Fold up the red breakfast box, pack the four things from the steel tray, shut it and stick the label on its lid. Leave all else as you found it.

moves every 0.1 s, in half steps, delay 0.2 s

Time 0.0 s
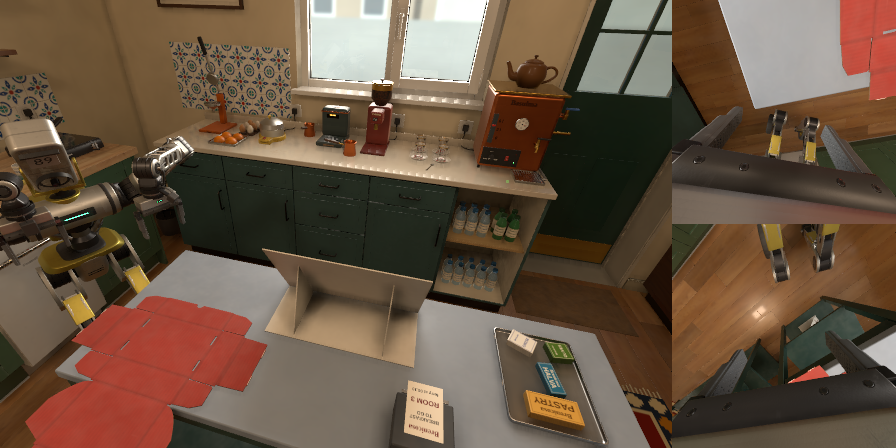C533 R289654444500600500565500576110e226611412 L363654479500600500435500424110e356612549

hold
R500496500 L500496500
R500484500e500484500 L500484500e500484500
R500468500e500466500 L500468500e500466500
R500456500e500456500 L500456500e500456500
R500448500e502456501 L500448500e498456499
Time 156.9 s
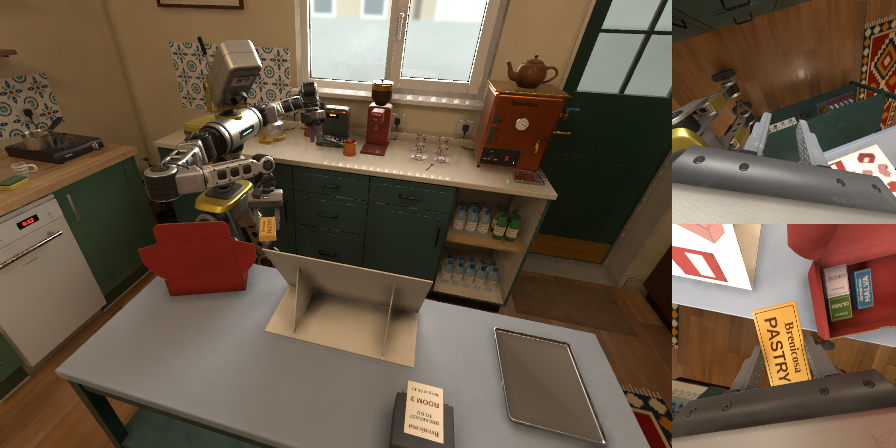C533 R444654483503597476401500486053e386599453 L479621609513597482570478432036e469594685

B471500500
B476500500
B480500500
B485500500
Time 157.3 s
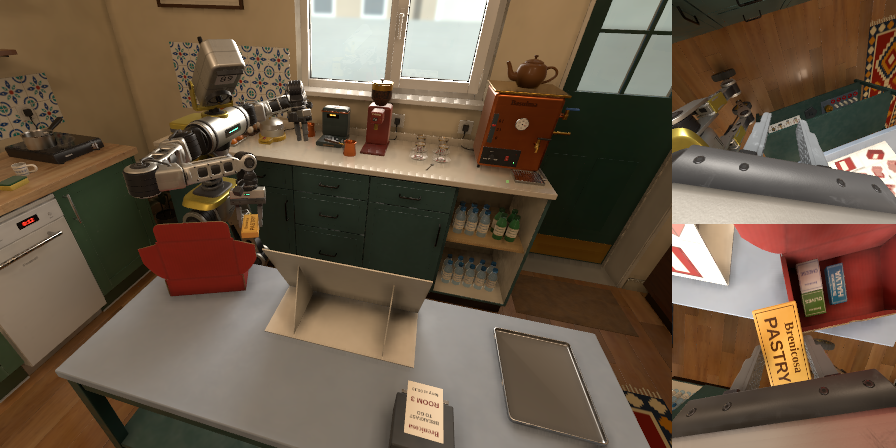C533 R430654486503597476401500486053e371599457 L466621613513597482570478432036e454594689

B491500500
hold
hold
hold
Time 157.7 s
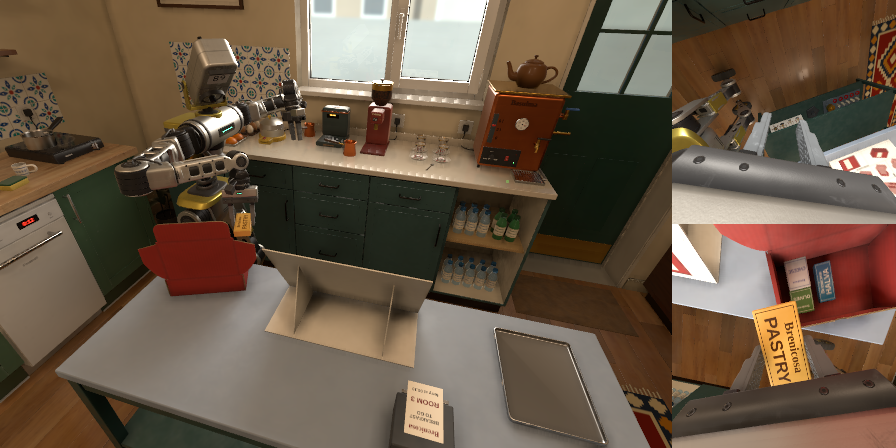C533 R425654488503597476401500486053e365599459 L460621614513597482570478432036e448594691

hold
hold
R459508468
R415516437497500500500
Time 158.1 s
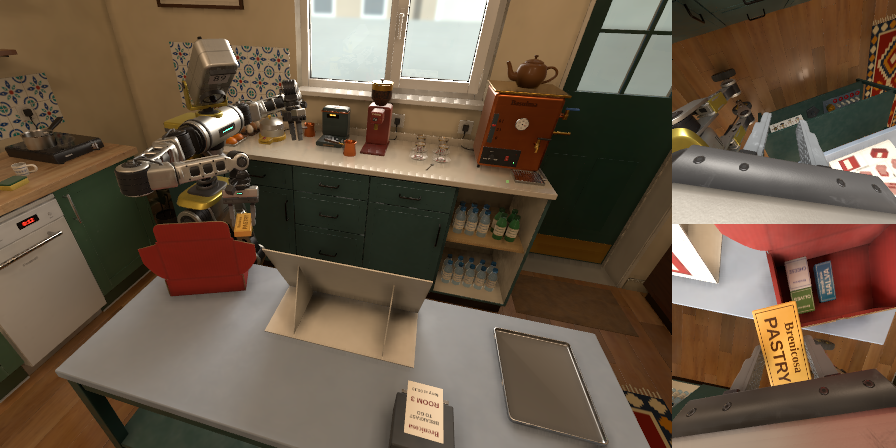C533 R425654488503597476401500486053e365599459 L460621614513597482570478432036e448594691

R395520426
R398520428497500497500
R403524429496500499500e359522562
R404532431
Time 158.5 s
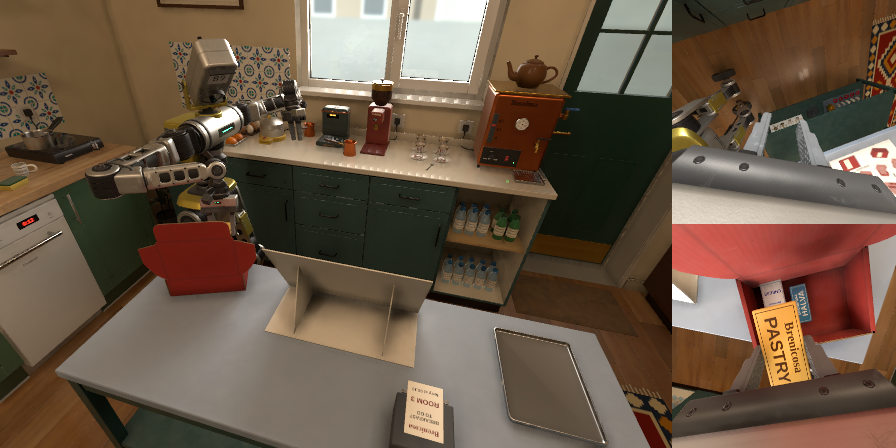C533 R408658475504597475401500486053e343602462 L460621614513597482570478432036e448594691

R417558444
R434584458
R465596473e483500514
R489596485498502499500e513508490
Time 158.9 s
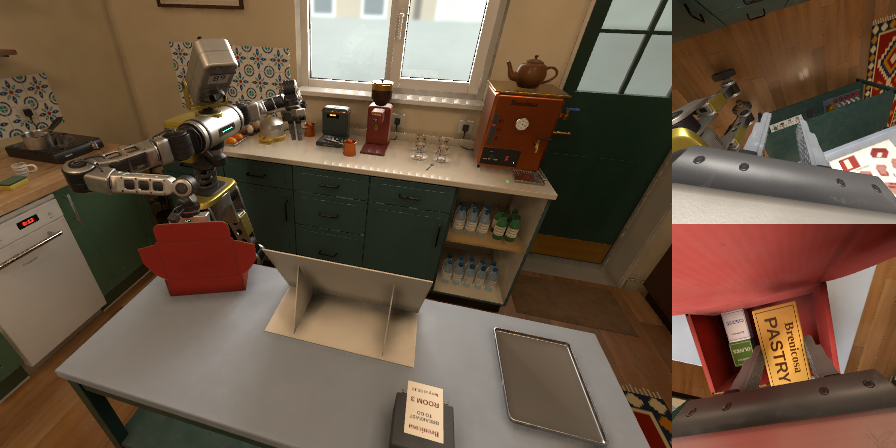C533 R389668461504596473401500486053e317605476 L460621614513597482570478432036e448594691

R501576493
R500550497
R500524500
R500510500500500500506
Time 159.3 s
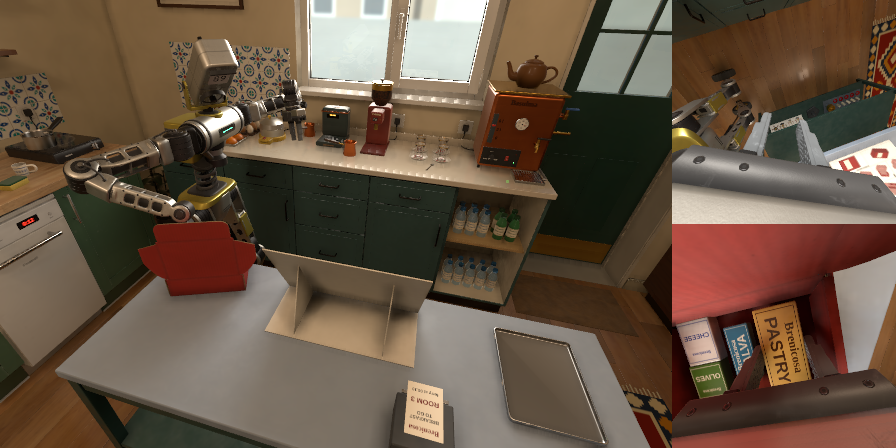C533 R386687458504596473401500487053e317605476 L460621614513598482570478432036e448594691

hold
R502492501
R508446506
R520400514e484502513
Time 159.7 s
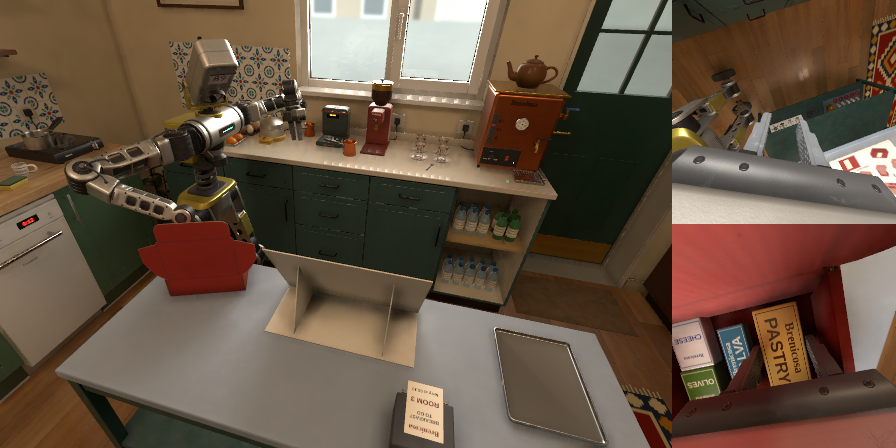C533 R386689458504596473401500487059e318605474 L460621614513597482570478432036e448594691

R544388526502494501500e506504492
R564396535503488500495e540506471
R571406552510474498500e549504466
R567408569514458496493e553498468
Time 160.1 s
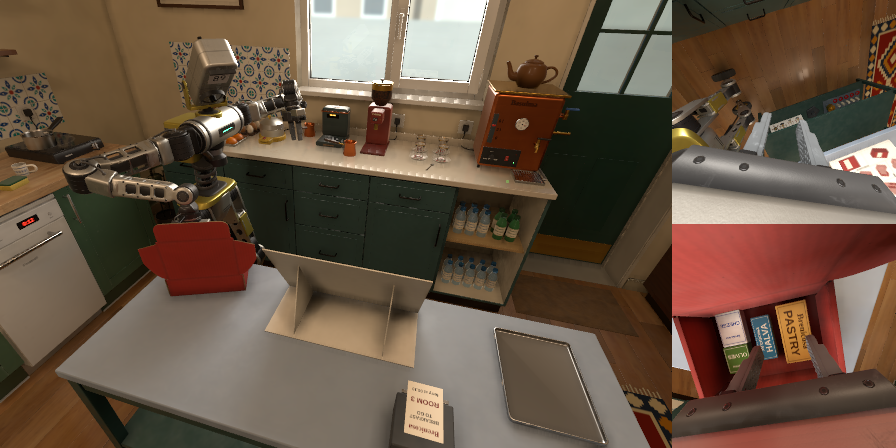C533 R392669462505596473401500484059e317605475 L460621614513597482570478432036e448594691

R563410581515450494500e553498468
R562412585517448496494e566492464
R560412584517446496500
R560410584518446494495
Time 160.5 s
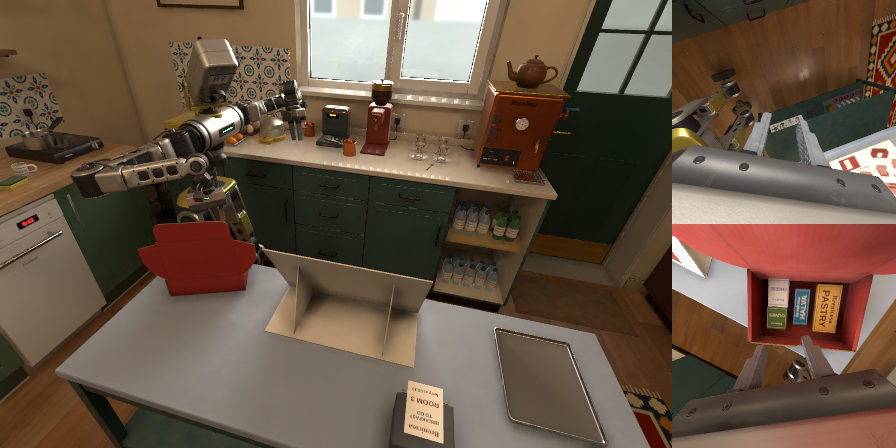C533 R407649477514598486411506455043e328606468 L460621614513597482570478432036e448594691

R558410587518446494500
R553418580517450496500
R531450550510470498500
R512482517504490498500
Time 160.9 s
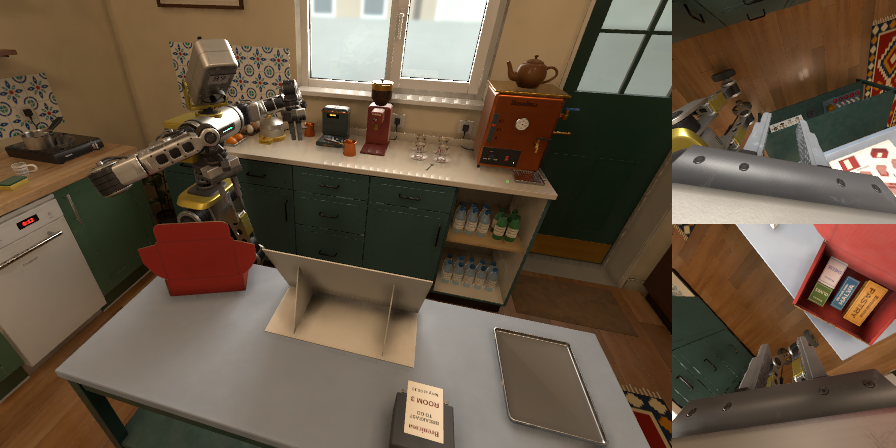C533 R419630496520598505436517425038e346600461 L460621614513597482570478432036e448594691

hold
hold
hold
hold
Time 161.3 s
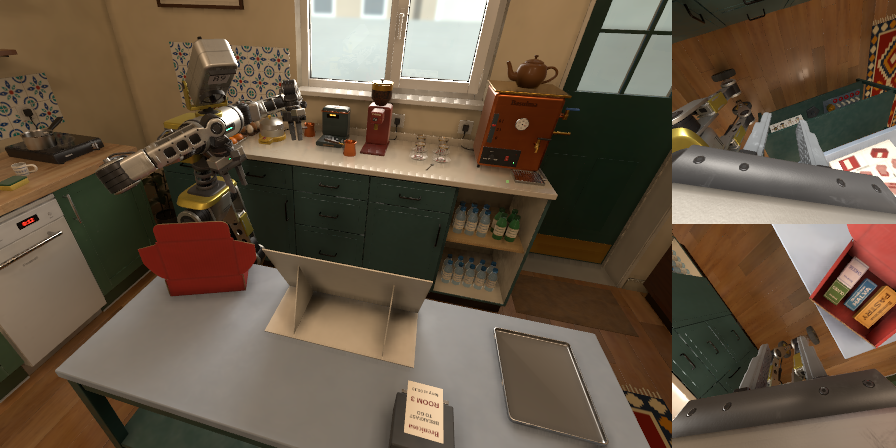C533 R422625500520597510443520420038e354597460 L460621614513597482570478432036e448594691

R500502497
hold
hold
R501500498
hold
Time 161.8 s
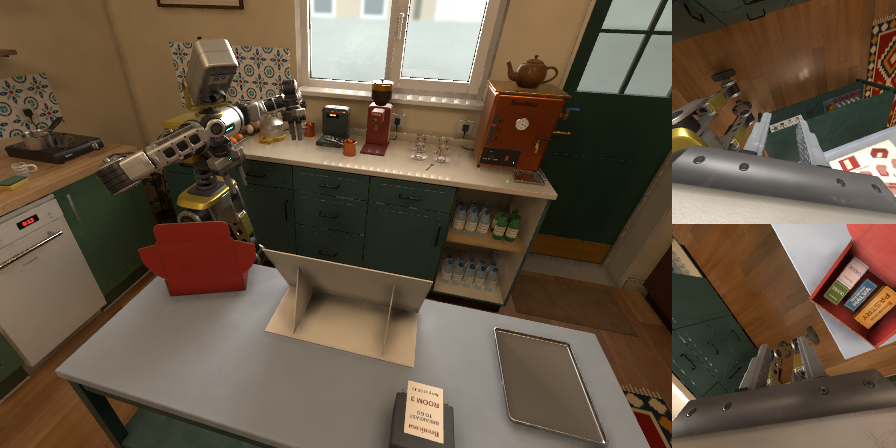C533 R422625500520597510443520420038e353597460 L460621614513597482570478432036e448594691

hold
B504500500
B514500500
B524500500
B524500500
B513500499
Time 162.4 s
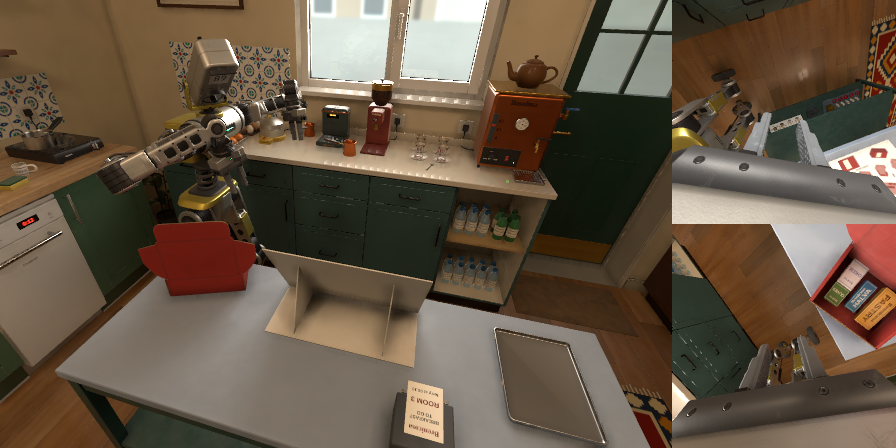C533 R424625499520597510443520420038e356597459 L462621613514597482569478432036e450594690

B503500496
B499500488
B500500479
B502500471
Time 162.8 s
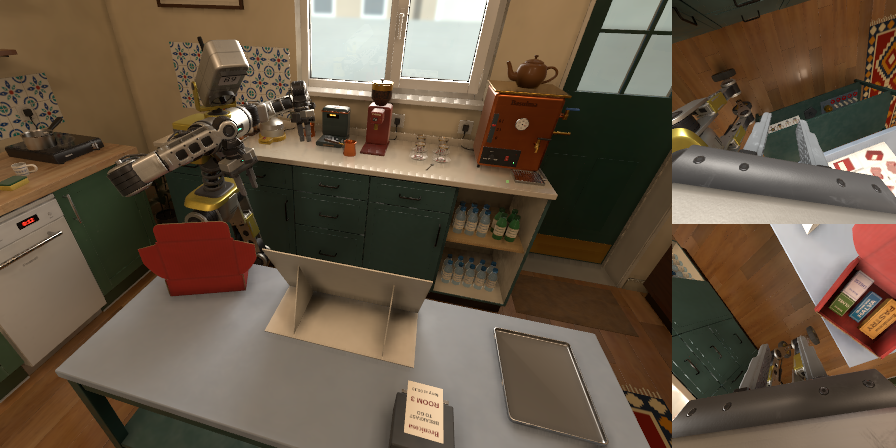C533 R431626497520598510443520420038e362597457 L469621611513598482569478431036e457594688

L501500498 B503500463
R497500500 B504500455
B505500448
B505500442
